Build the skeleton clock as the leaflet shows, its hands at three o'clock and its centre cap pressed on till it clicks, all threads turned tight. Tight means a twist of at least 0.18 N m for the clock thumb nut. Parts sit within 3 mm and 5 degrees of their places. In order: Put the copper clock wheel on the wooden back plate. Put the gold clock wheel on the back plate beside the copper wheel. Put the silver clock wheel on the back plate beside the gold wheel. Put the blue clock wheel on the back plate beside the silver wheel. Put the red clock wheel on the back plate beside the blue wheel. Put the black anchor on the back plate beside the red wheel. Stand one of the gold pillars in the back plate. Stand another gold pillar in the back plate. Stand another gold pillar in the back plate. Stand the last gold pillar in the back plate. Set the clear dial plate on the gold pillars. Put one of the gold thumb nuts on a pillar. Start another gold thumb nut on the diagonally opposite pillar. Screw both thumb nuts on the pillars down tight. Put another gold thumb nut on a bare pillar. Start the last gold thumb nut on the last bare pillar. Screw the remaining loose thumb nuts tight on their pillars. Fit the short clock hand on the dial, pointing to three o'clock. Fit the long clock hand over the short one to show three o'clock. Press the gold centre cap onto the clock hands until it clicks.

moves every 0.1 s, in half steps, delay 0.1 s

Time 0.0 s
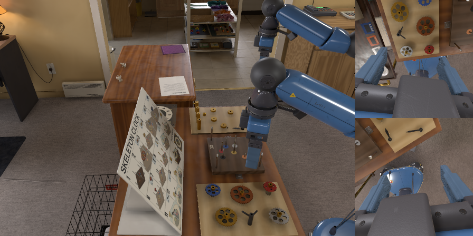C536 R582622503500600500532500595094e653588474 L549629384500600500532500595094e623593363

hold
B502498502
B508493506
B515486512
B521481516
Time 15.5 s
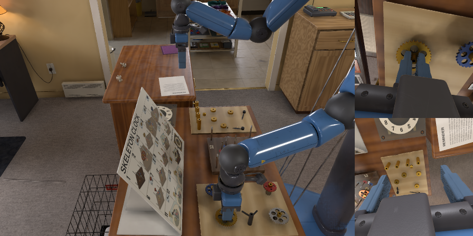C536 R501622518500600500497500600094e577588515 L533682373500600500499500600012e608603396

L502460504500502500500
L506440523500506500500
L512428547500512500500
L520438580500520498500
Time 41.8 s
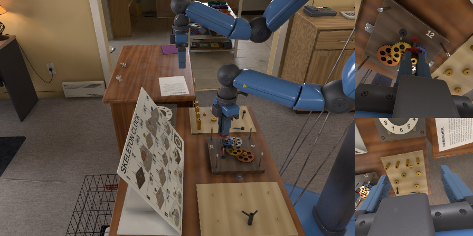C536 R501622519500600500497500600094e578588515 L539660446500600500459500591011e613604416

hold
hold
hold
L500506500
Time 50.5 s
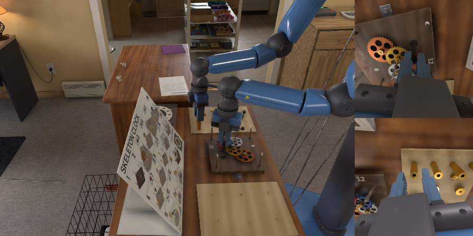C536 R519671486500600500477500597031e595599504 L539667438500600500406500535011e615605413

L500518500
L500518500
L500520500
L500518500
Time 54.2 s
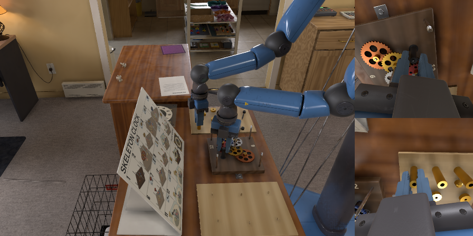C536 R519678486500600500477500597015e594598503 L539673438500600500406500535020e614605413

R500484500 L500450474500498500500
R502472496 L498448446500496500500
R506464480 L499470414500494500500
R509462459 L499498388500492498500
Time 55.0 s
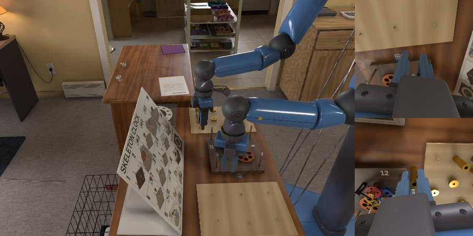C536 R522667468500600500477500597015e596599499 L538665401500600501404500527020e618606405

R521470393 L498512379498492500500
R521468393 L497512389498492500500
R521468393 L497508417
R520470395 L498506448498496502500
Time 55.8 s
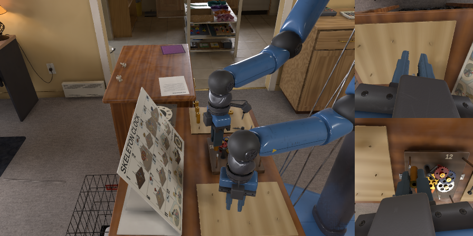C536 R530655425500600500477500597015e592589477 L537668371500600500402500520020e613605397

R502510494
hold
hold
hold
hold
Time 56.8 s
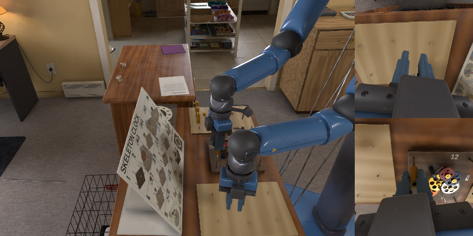C536 R531658424500600500477500597015e591588476 L537668371500600500402500520020e613605397

R500508500
R500510500
R500510500
R500508500
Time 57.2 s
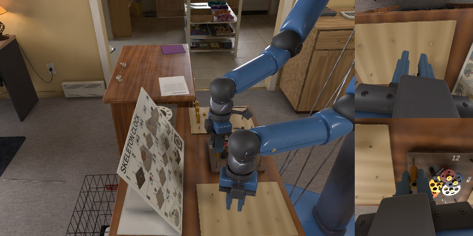C536 R531661424500600500477500597015e591588475 L537668371500600500402500520020e613605397

R502508500
R502506500
hold
hold
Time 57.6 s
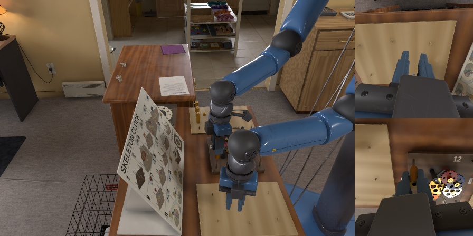C536 R531663424500600500477500597015e591587475 L537668371500600500402500520020e613605397

R500512500
R500528500
R500540500
R500544500
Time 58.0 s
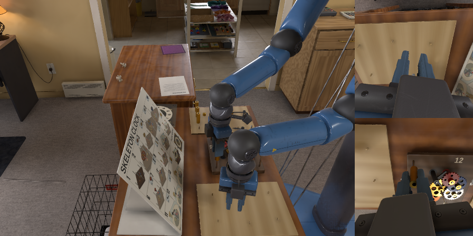C536 R531666424500600500477500597015e590586474 L537668371500600500402500520020e613605397

R500540500
R500530500
R502516502
hold
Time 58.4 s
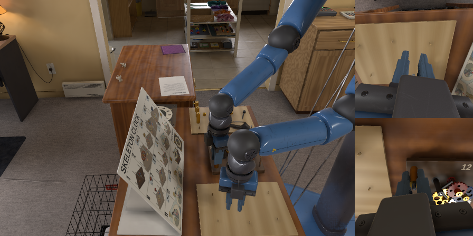C536 R531675424500600500477500597015e586582471 L537668371500600500402500520020e613605397

hold
R500498500502500500510
R500500500502500500508
hold
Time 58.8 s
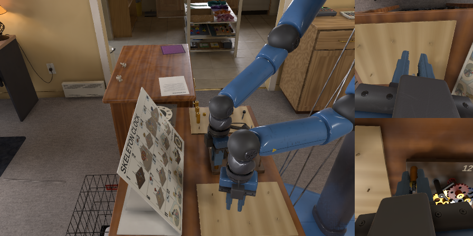C536 R531676424500600500477500597015e586581471 L537668371500600500402500520020e613605397

hold
hold
hold
R500496500
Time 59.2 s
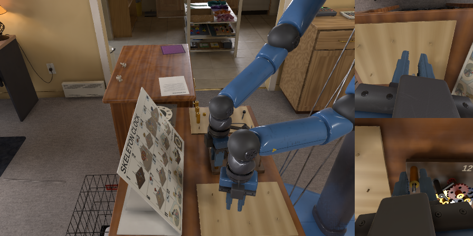C536 R531676424500600500477500597023e585581470 L537668371500600500402500520020e613605397

R500482500
R500466500
R500448504
R499440512500502500500
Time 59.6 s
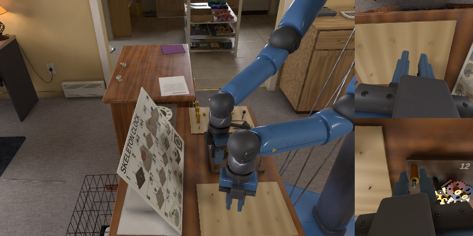C536 R531672424500600500477500597023e588584472 L537668371500600500402500520020e613605397

R495458538500506500500
R488484569500512498503
R484498597500516498500
R481502613500520500500
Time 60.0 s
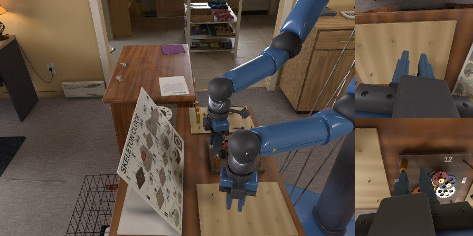C536 R530663432500600500482500598023e592591480 L538668371500600500402500520020e613605397

R480504619500522500500
R480504621500522500500
R480502621502520500500
R478502619502520500503
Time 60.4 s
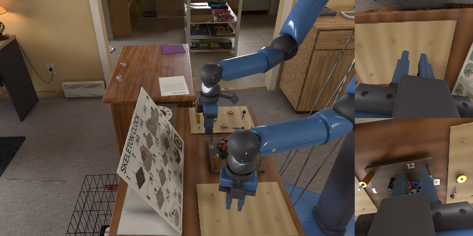C536 R525663459500600499498501600026e597598494 L537668371500600500402500520020e613605397

R478504619502522500500
R481504615502520500500
R484512603500518500500
R485518583500514500500
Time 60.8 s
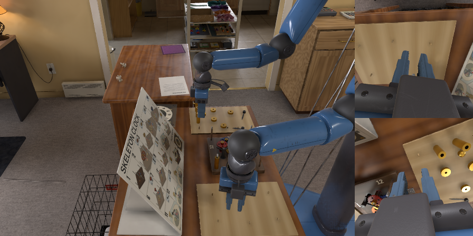C536 R521664485500600500514500599029e598600504 L537668371500600500402500520020e613605397

R492526552502508500500
R496530520502504502500
R500520504
hold
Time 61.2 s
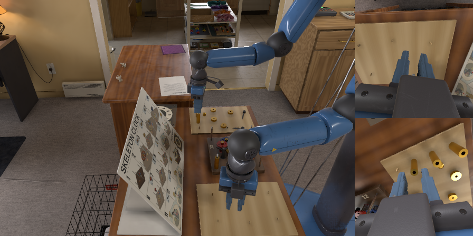C536 R518670498500600500521500598029e597600508 L537668371500600500402500520020e613605397

hold
hold
hold
R500508500
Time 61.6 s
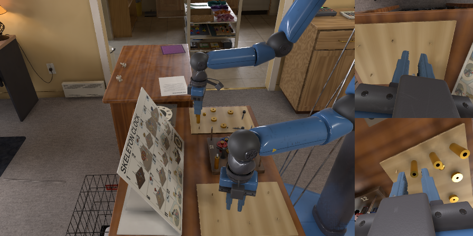C536 R519671498500600500521500598029e597600508 L537668371500600500402500520020e613605397

R500516500
R500522500
R500526500
R502526500
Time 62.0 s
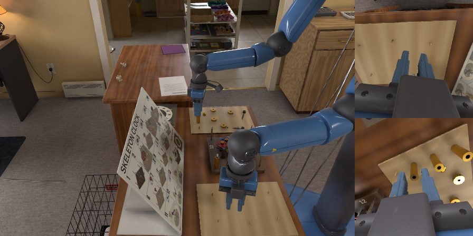C536 R518674498500600500521500598029e596600508 L537668371500600500402500520020e613605397

R502520500
R500510500
hold
hold
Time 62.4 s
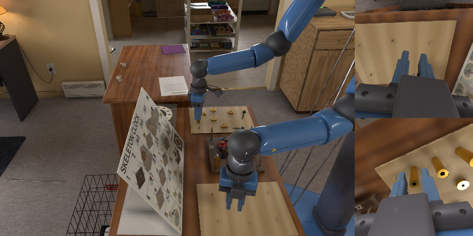C536 R519678498500600500521500598029e595599508 L537668371500600500402500520020e613605397

R500498500500500500471
hold
hold
hold
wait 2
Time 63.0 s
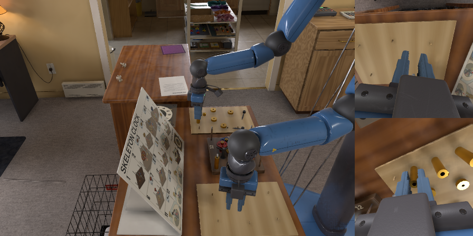C536 R518678498500600500521500598015e595599508 L537668371500600500402500520020e613605397

hold
hold
R500482500
R502462498
R513442483
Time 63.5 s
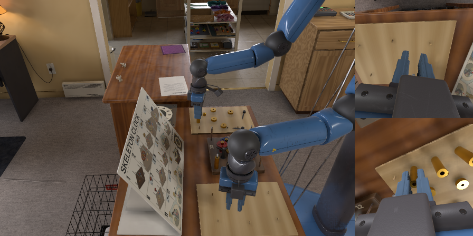C536 R518677498500600500521500598015e596600508 L537668371500600500402500520020e613605397

R527430462
R547444434
R563468411
R570482399
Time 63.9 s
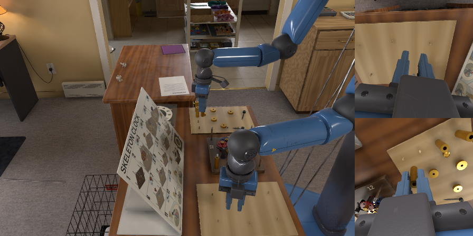C536 R524664489499600500521500598015e603602506 L537668371500600500402500520020e613605397

R573486395
R575486396
R572486397
R572486397
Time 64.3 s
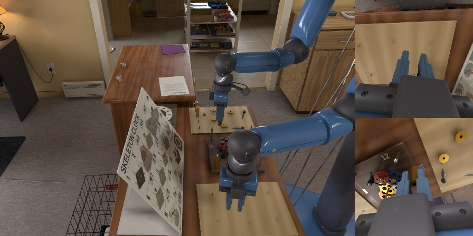C536 R540660467499600501521500598015e612605502 L537668371500600500402500520020e613605397

R572486397
R572484397
R572484397
R566486403
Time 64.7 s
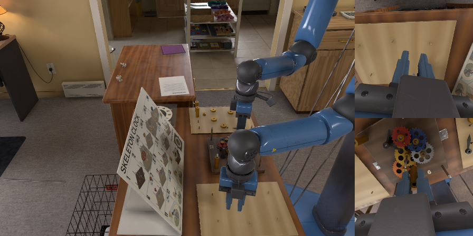C536 R556657444499600501521500598015e616605496 L537668371500600500402500520020e613605397

R557492418
R538504447
R520516472
R507514491
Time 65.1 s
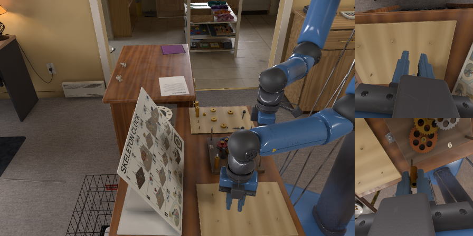C536 R568655427500600500521500598015e617604490 L538668371500600500402500520020e613605397

R500504498
hold
hold
hold
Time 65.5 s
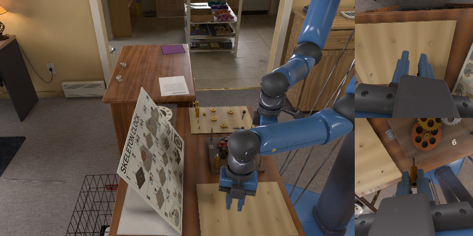C536 R569657426500600500521500598015e617604489 L537668371500600500402500520020e613605397

R502500500
R504504498
R504508498
R502510500
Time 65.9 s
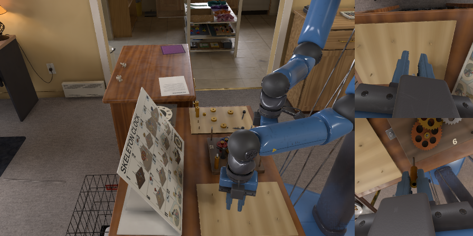C536 R570658425500600500521500598015e618604489 L537668371500600500402500520020e613605397

R500510500
R500510500
R500508500
R500508500
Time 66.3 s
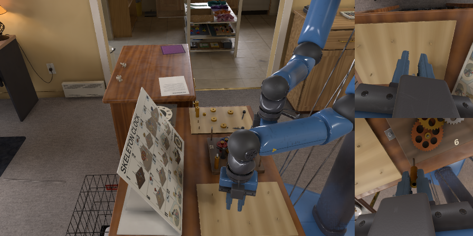C536 R570660425500600500521500598014e618604489 L537668371500600500402500520020e613605397

R500508500
R500510500
R500512500
R500500500
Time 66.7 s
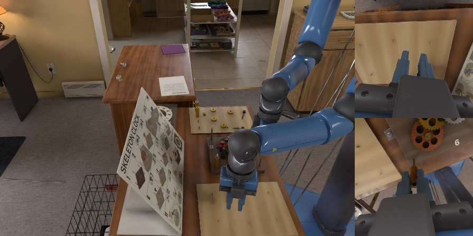C536 R570661425500600500521500598014e617604489 L538668371500600500402500520020e613605397

hold
hold
hold
hold
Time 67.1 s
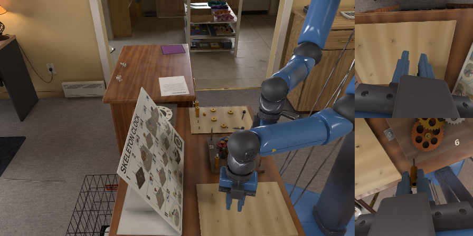C536 R570661425500600500521500598014e618604489 L537668371500600500402500520020e613605397

hold
hold
R502500500
hold
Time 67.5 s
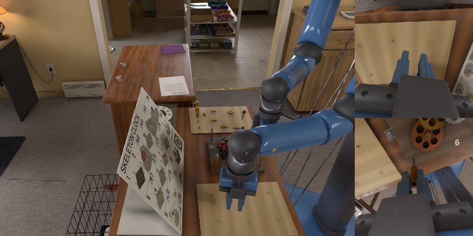C536 R570661425500600500521500598014e618604489 L537668371500600500402500520020e613605397

R502504500
R500506500
R500506500
R500504500
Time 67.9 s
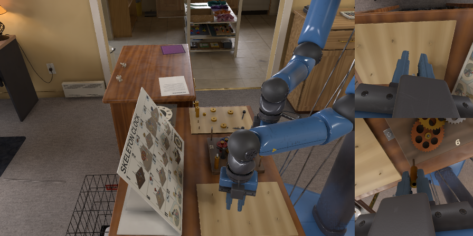C536 R570662425500600500521500598014e618604489 L537668371500600500402500520020e613605397

hold
hold
R502500500
hold
hold
R500500502
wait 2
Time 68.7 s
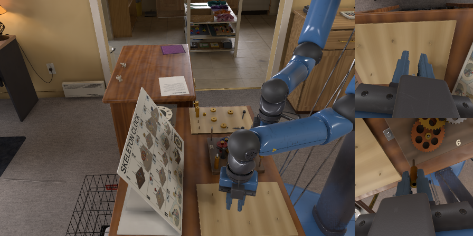C536 R570663425500600500521500598014e618604489 L537668371500600500402500520020e613605397

R502514502
R502528502
R502540502
R502548502
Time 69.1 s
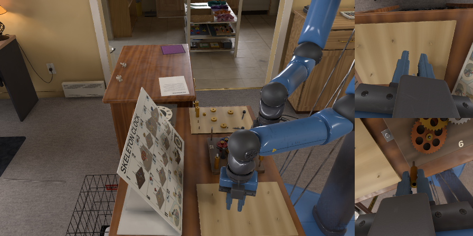C536 R570667425500600500521500598014e618604490 L537668371500600500402500520020e613605397

R502544502
R502532502
R502516502
R502506502
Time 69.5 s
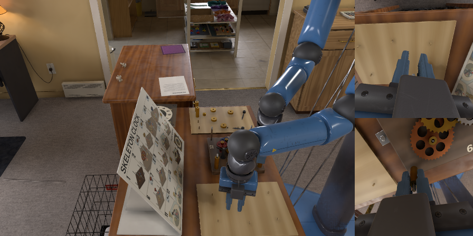C536 R570675425500600500521500598014e617604489 L537668371500600500402500520020e613605397

hold
hold
R500500500
hold
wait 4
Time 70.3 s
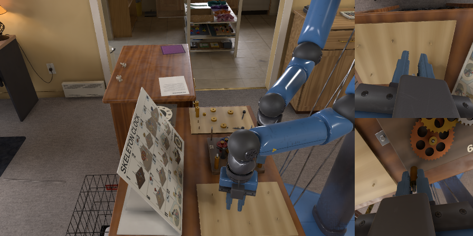C536 R570675425500600500521500598014e617603489 L537668371500600500402500520020e613605397

hold
hold
R500500500500500500510
R500500500500500500509
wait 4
